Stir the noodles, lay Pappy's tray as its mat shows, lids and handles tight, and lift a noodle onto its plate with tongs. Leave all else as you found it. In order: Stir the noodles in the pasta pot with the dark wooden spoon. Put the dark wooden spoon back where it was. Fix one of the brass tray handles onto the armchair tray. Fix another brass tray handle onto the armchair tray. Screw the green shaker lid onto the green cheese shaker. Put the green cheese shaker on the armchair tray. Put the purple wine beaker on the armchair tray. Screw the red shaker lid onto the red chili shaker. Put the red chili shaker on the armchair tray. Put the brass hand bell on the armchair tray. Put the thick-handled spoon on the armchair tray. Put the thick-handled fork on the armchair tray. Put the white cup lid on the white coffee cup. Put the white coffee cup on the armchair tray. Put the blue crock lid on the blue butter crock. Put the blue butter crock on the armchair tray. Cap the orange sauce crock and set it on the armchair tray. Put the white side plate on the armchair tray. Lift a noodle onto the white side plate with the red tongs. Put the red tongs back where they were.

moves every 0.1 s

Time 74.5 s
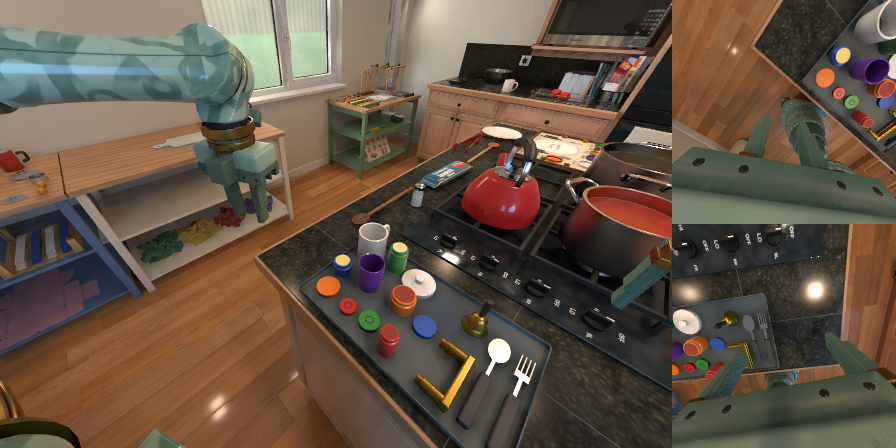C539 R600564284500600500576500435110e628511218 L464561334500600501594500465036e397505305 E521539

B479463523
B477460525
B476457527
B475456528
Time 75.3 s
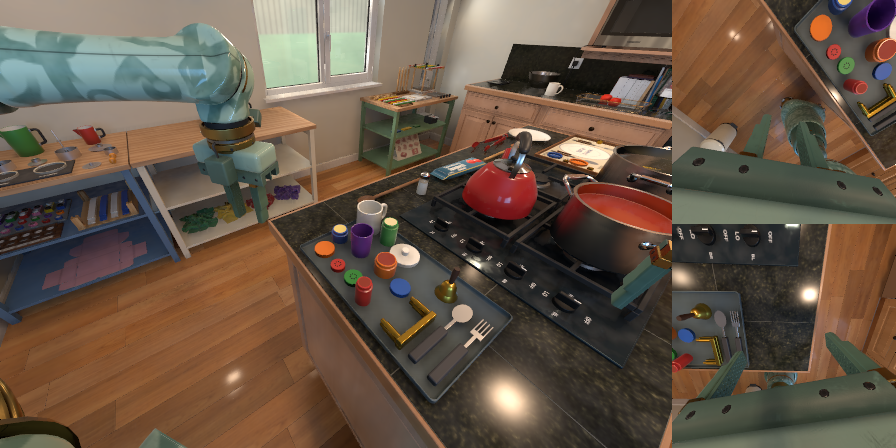C539 R600564284500600500576500435110e627511218 L464561334500600501594500465036e397505306 E521539

B477460526
B479462524
B480465522
B482469519
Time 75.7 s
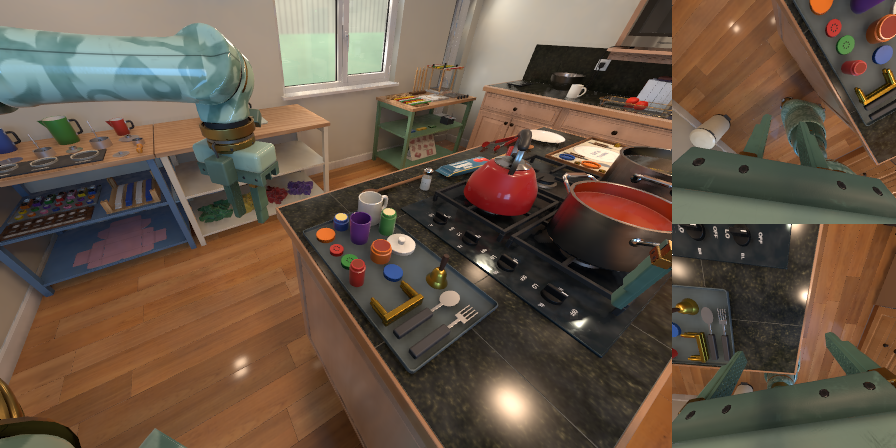C539 R600564284500600500576500435110e628511218 L464561334500600501594500465036e397505305 E521539

B485474516
B488478514
B490483511
B493489507
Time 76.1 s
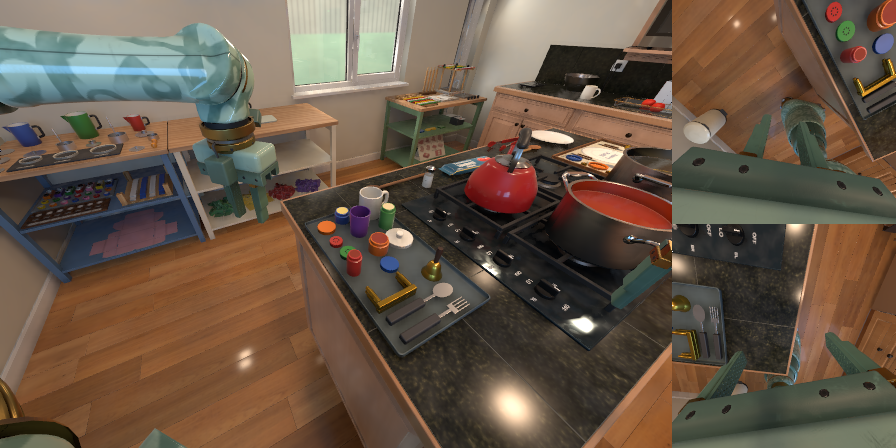C539 R600564284500600500576500435110e628511218 L464561334500600501594501465036e397505303 E521539

B497494503
hold
hold
hold
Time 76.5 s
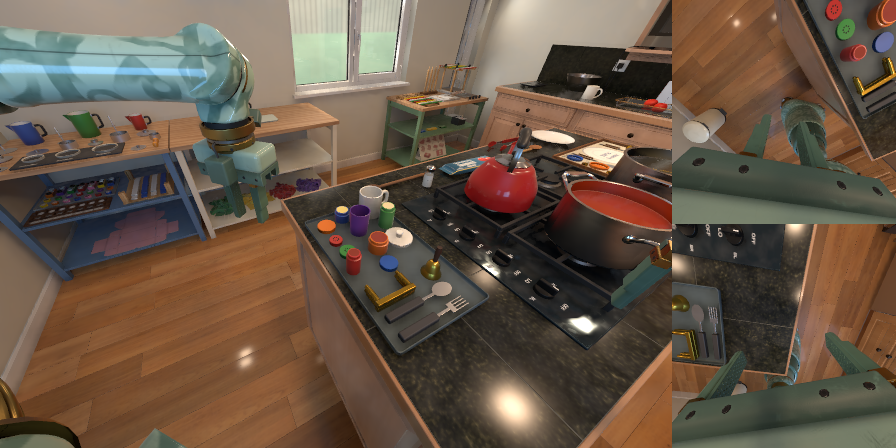C539 R600564284500600500576500435110e629511217 L464561334500600501594500465036e398505302 E521539

hold
hold
hold
hold
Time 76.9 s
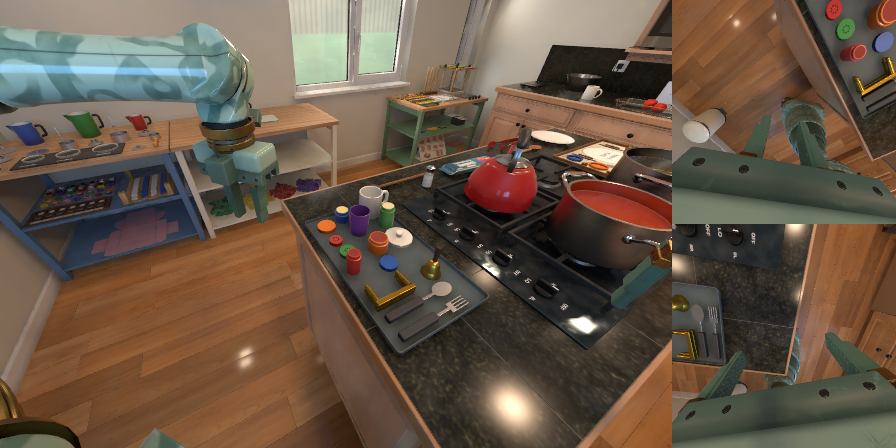C539 R600564284500600500576500435110e629511217 L464561334500600501594500465036e398505302 E521539

hold
hold
hold
hold
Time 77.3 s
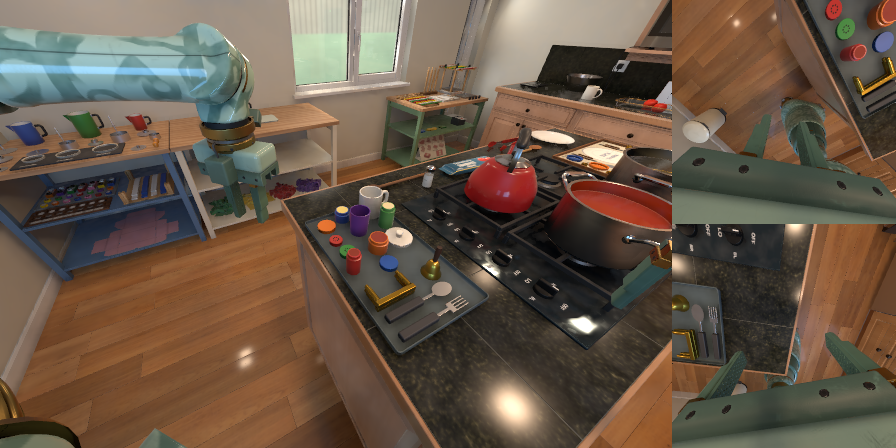C539 R600564284500600500576500435110e629511217 L464561334500600501594500465036e398505303 E521539

hold
L509505500502497500540
L520511501505493500540
L531517502508488501540
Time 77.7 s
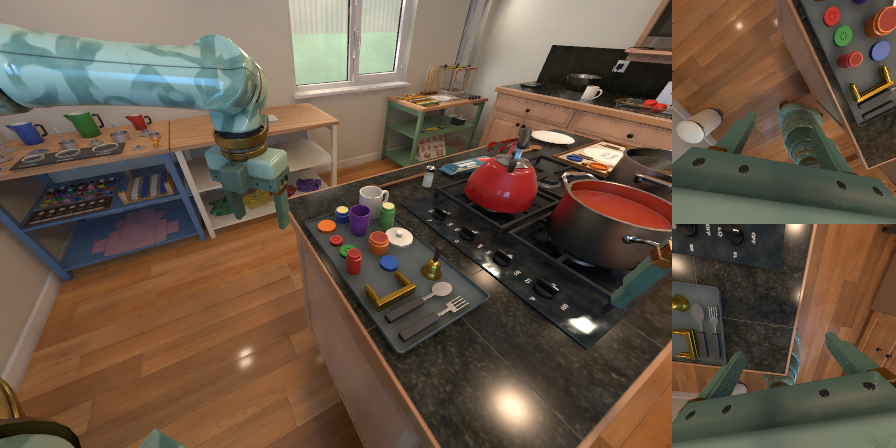C539 R600564284500600500576500435110e629511217 L469565335499600505596502471076e401504304 E521539

L538521502509486501534
L541523502510485501500
L541524503510484501500
L541524503511484500500
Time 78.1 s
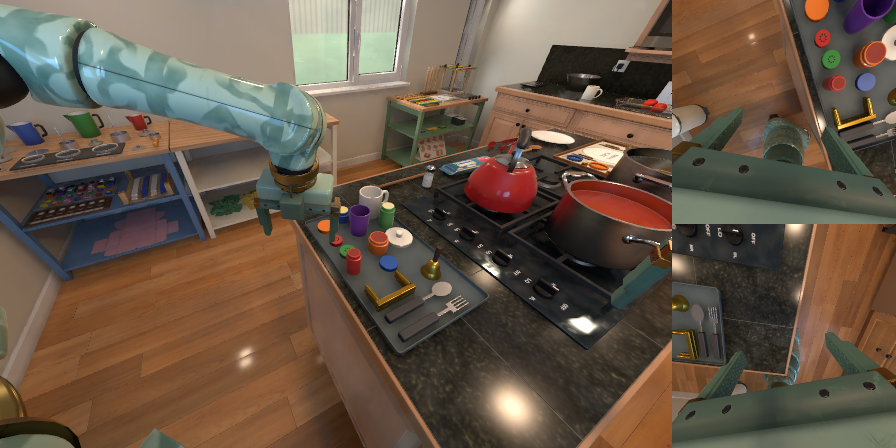C539 R600564284500600500576500435110e629511217 L486575336495598518600507494110e418499311 E521539

L541524503511484500500
L541523502511485500500
L541522502511485501500
L541522502511484501500
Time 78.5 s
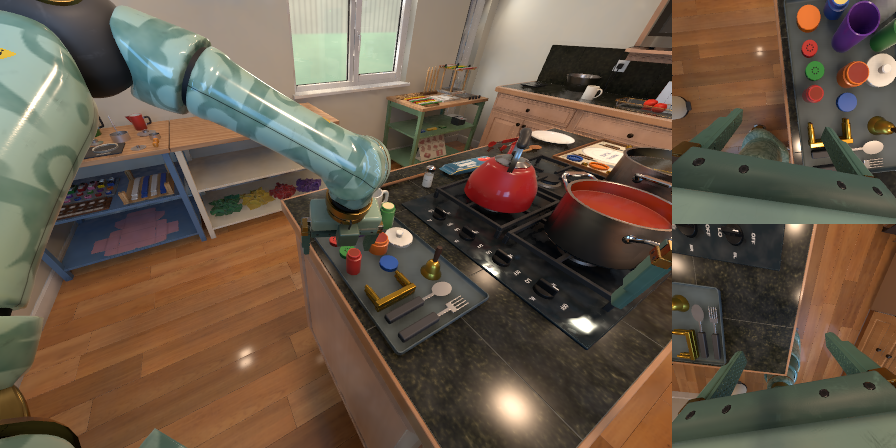C539 R600564284500600500576500435110e629511217 L503585336488594531598507517110e442498315 E521539

L541523503511484500500
L541523503511485500500
L540522503510485500500
L538521502510486500500
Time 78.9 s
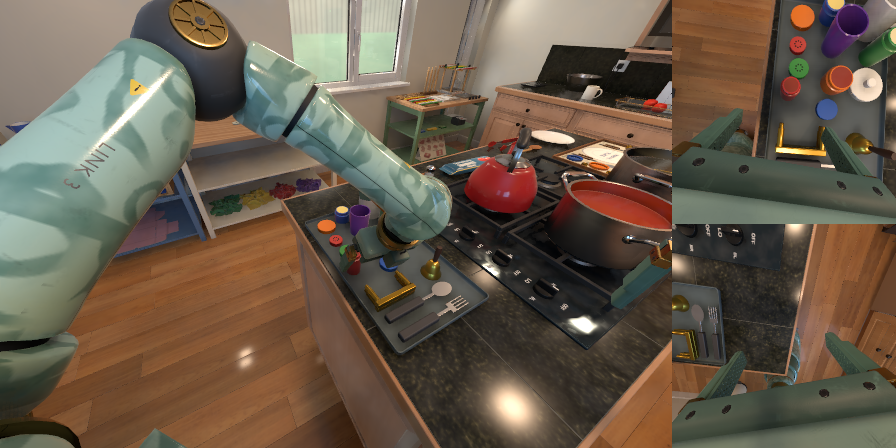C539 R600564284500600500576500435110e629511217 L520595337479589540592504539110e469502312 E521539

L534519502509487500500
L526514501507490500500
L517509500505493500500e522517494
L508504500503497500500
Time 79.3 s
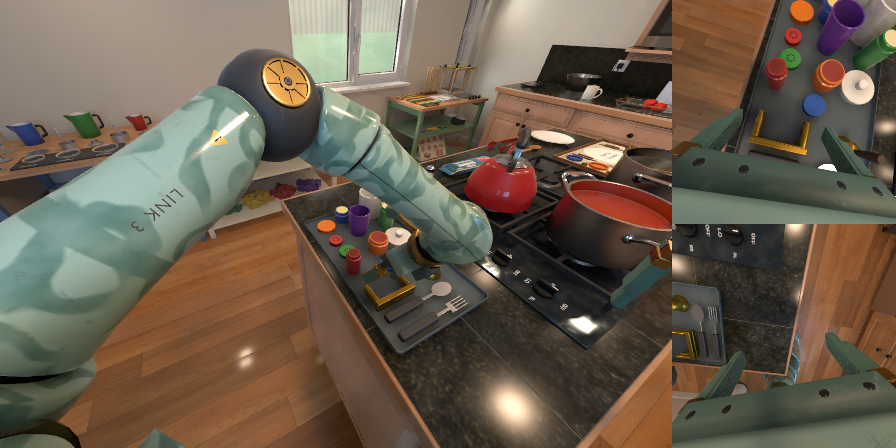C539 R600564284500600500576500435110e629512217 L530600337473586544586501551110e485511308 E521539

hold
hold
L500499500
hold
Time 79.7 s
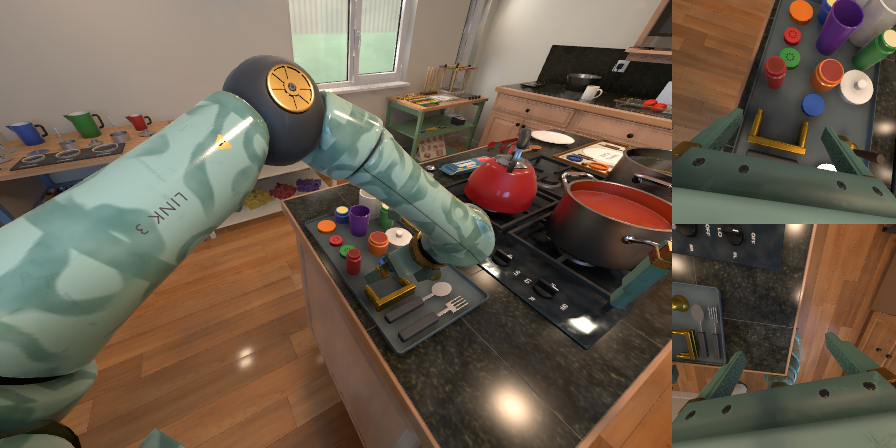C539 R600564284500600500576500435110e629512217 L530601338473585545586500551110e485512308 E521539

hold
hold
hold
hold
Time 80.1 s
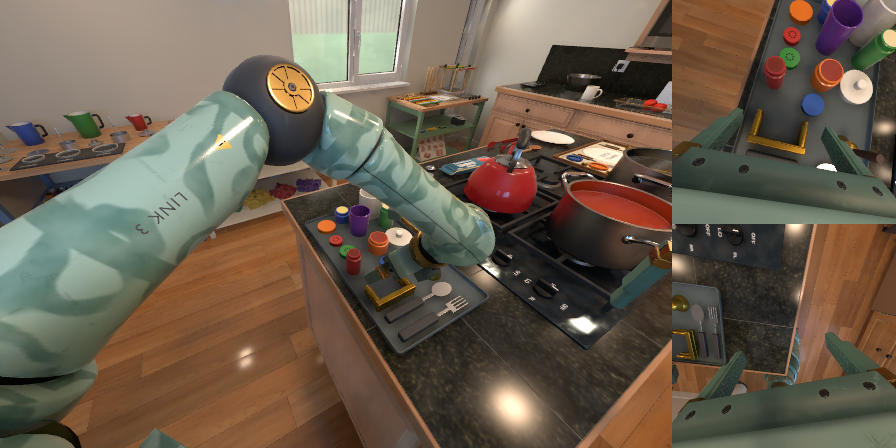C539 R600564284500600500576500435110e629511217 L530601338473585545586500551110e485512308 E521539

L502511497500503500500e499513506
L504523495500505500500e499523509
L503529496500504500500e503524507
L502526498e504525505
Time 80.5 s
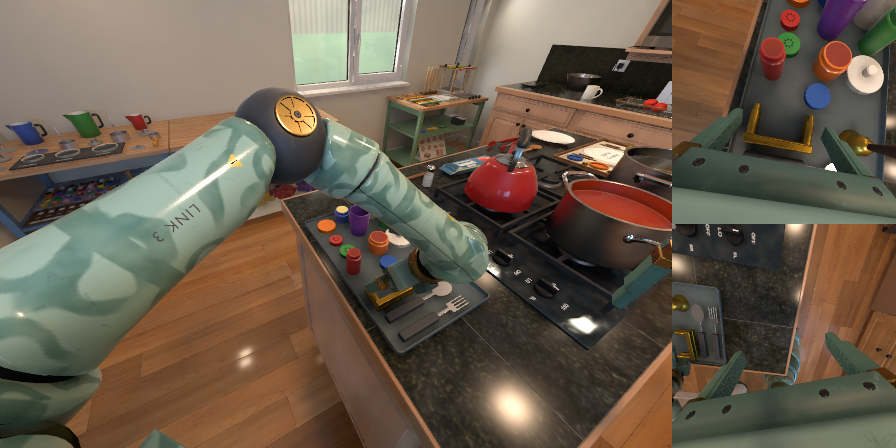C539 R600563283500600500576500435110e629511217 L532609336476585546588500547110e485518310 E521539

L500522499e501524506
L499517500e498518505
L499510500
hold
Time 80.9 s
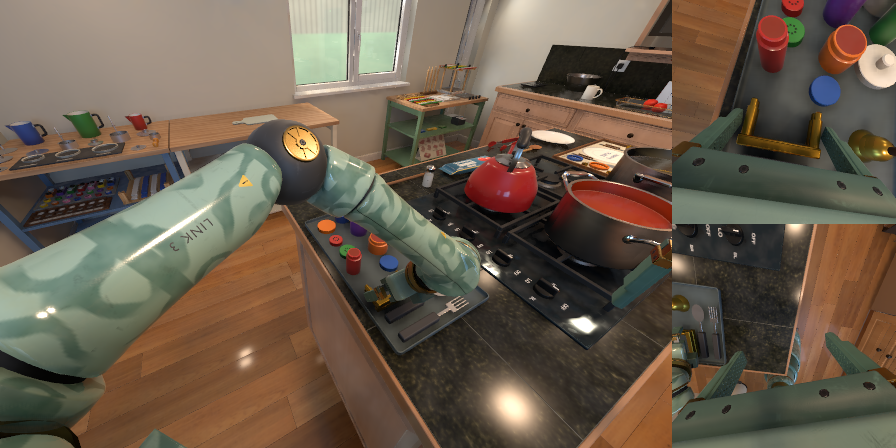C539 R600563284500600500576500435110e629511217 L532615336476585546588500547110e486526312 E521539

hold
L500499499500500500460
L500499499500500500460
L500500500500500500460
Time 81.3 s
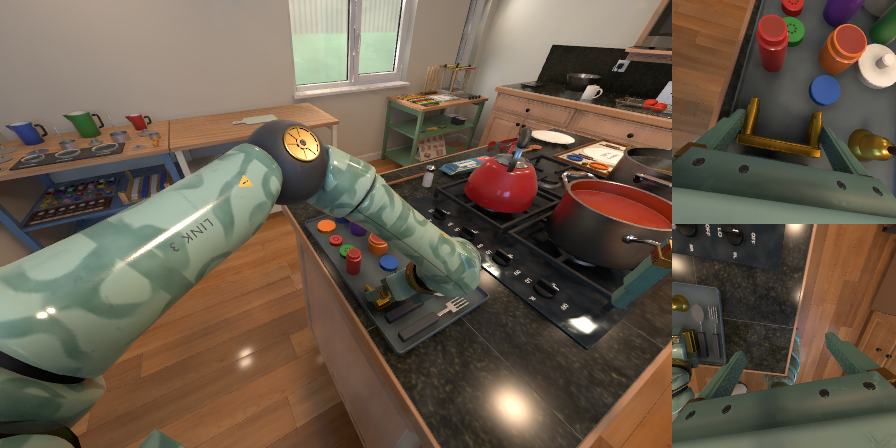C539 R600564284500600500576500435110e629511217 L532615336476585546588500547103e486526312 E521539

L500500500500500500490
L499500499500500500490
L499500499500500500490
hold
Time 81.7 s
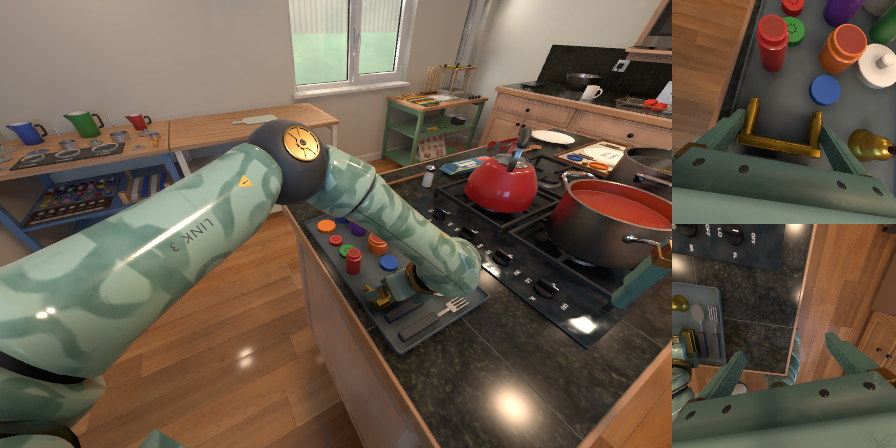C539 R600564284500600500576500435110e629511217 L532615336476585546588500547103e486526312 E521539

hold
hold
hold
hold
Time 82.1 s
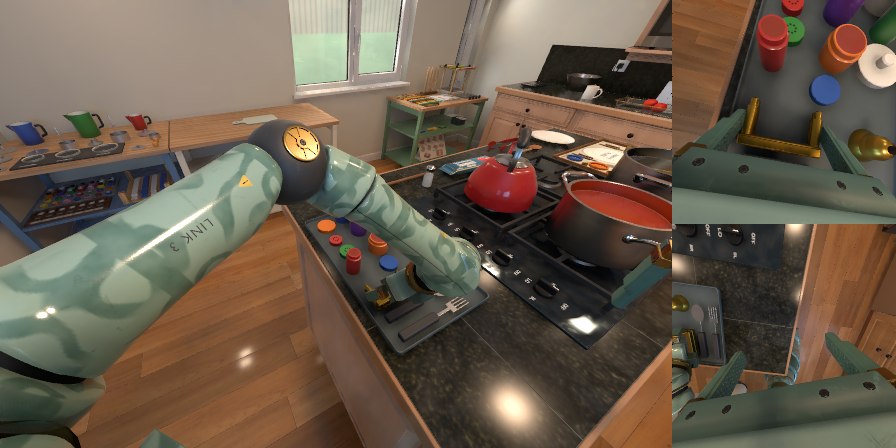C539 R600564284500600500576500435110e629511217 L532615336476585546588500547103e486526312 E521539

R492504506502496500500 L499489500500501500500
R484509513504492500500 L495478500499502500500
R475514519506487499500 L481471500496506500500
R469518524508485499500 L466470499492511500500
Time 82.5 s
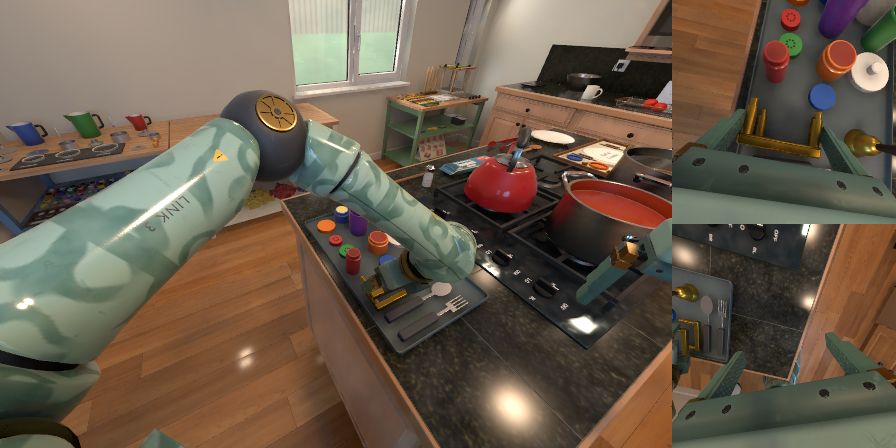C539 R592568290500600506584503446110e628512222 L526606336479587544591502541103e480519314 E521539

R466519526508483499500 L457469499489515499500
R466519527509483500500 L455469499488515499500
R466519527509483500500 L455468498488515500500
R466519526509483500500 L456468498489515500500
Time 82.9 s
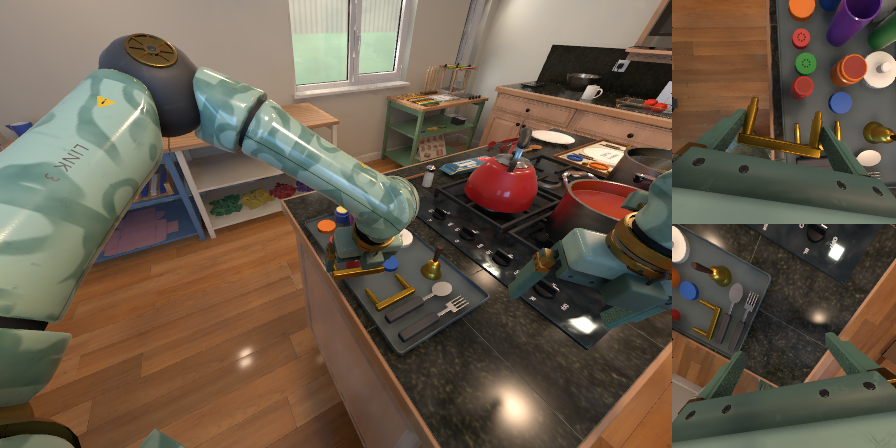C539 R578576301498598518595508468110e625514233 L508593336489593534598505519103e453509319 E521539

R466520526509482499500 L456468498489516500500
R466519526509482499500 L455468498488516500500
R465519527509483500500 L454468498488516499500
R466519526509483500500 L455468498489515499500
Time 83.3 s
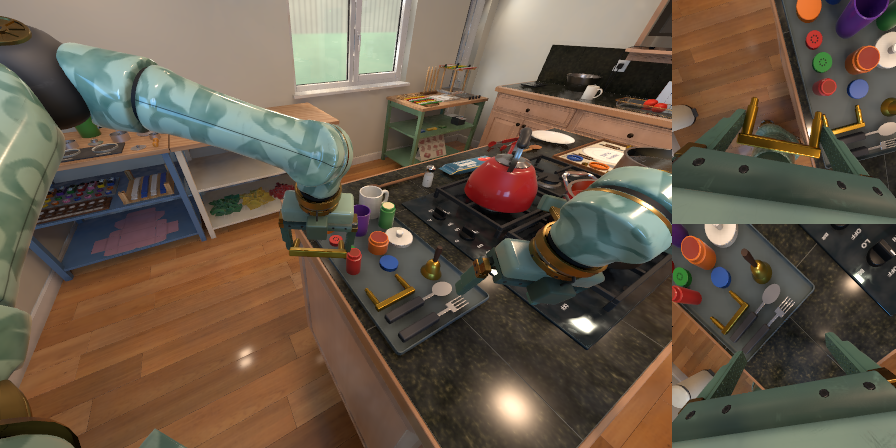C539 R564585312493596528599509493110e620519246 L490580335497598521600505495103e425506317 E521539

R466519526509483499500 L454468498489516500500
R466519526509483499500 L455467498489516500500
R466519527509483500500 L457469498489515500500
R466519526509482500500 L460471498490513500500
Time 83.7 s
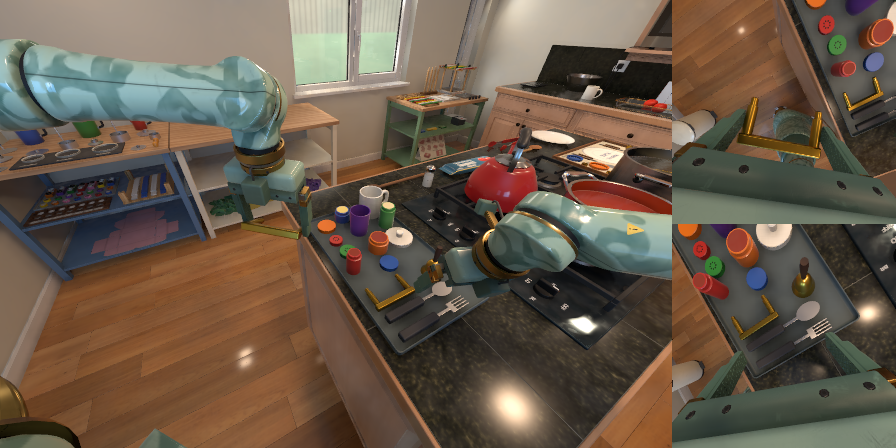C539 R550593323486592537598507519110e613524257 L472567335500600507596502473103e404507309 E521539

R466519526509482499500 L469477499492511500500
R467519525509483499500 L480485499494507500500
R468518524508484499500 L490493499497504501500
R471516522508485500500
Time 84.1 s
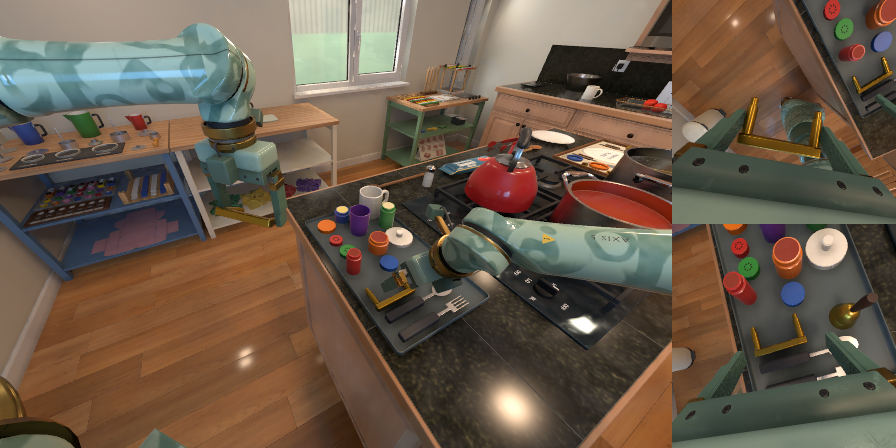C539 R536601333477588543590503543110e604532266 L464561335500600500593500464103e398509304 E521539

R478512517506489500500
R486508511504493500500 L500499500
R493504505502496500500
R498501502
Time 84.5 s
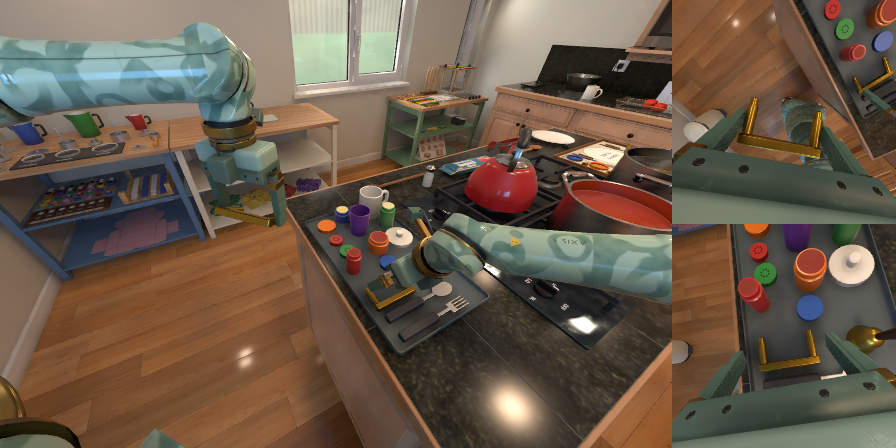C539 R530604337473585544586501552110e600536270 L464561335500600500593500464103e398508304 E521539

hold
hold
hold
hold
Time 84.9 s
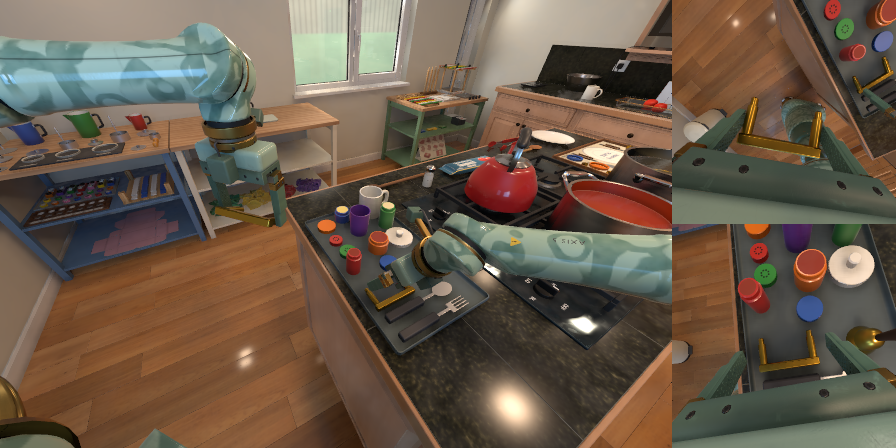C539 R530604337473585544586501551110e600536270 L464561335500600500593500464103e398508304 E521539

hold
hold
R499511500500503500500
R497522500501505500500
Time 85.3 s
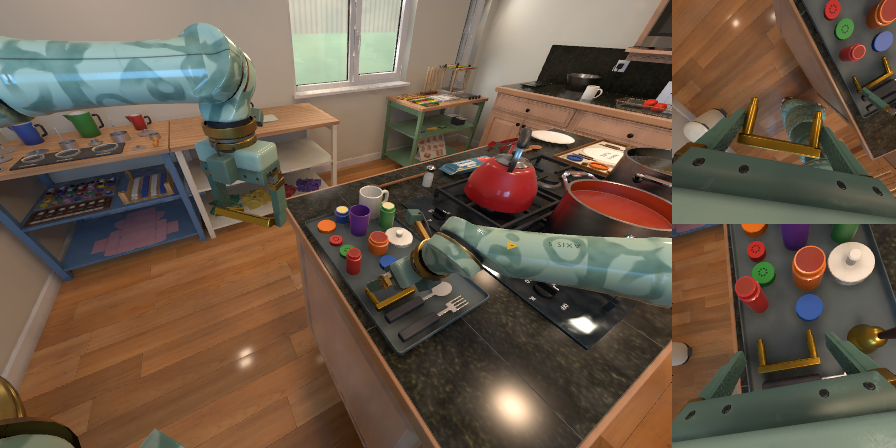C539 R530607338474585545587501549110e599537270 L464561335500600500593500464103e398508304 E521539

R497527500
R499524500500501500500
R500521499 L500499499
R500516499
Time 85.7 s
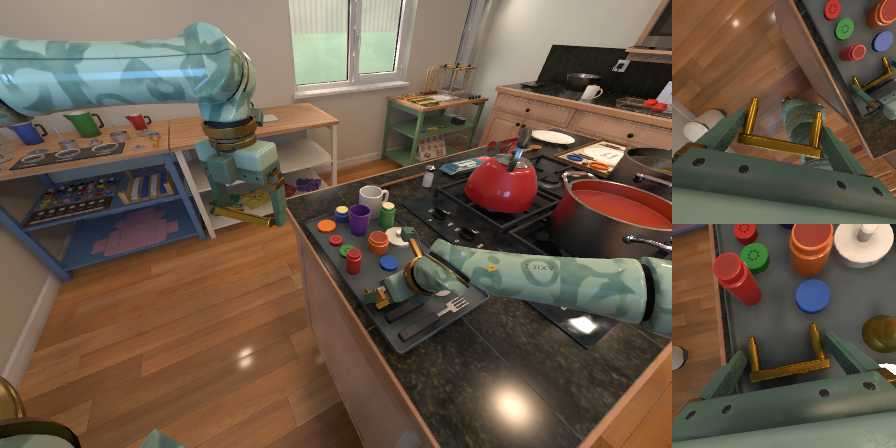C539 R529616338475585546588501547110e597543271 L464561335500600500593500464103e398508304 E521539

R500509499
hold
hold
R501501499500500499460
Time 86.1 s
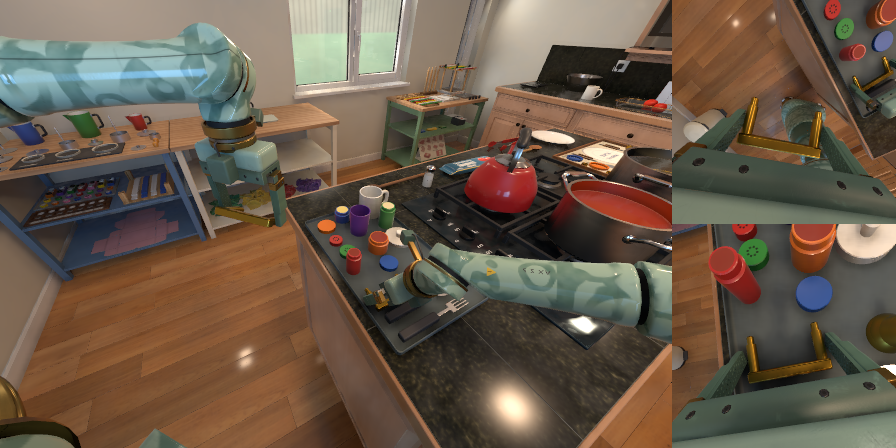C539 R529618338474585546588501548110e597545271 L464561335500600500593500464103e398508304 E521539

R501501499500500499460
R501501500500500499460
R501501500500500499490
R501501500500500499490
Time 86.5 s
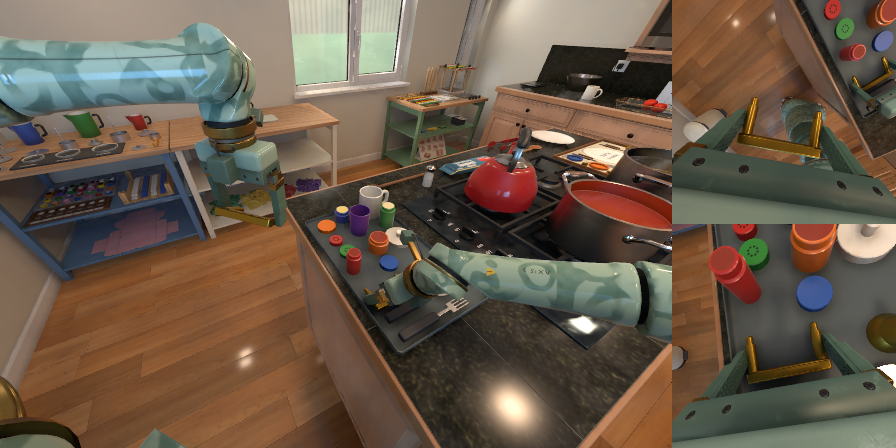C539 R529618338474585546588501548103e597545271 L464561335500600500593500464103e398508304 E521539

R501501500500500499490
hold
hold
hold
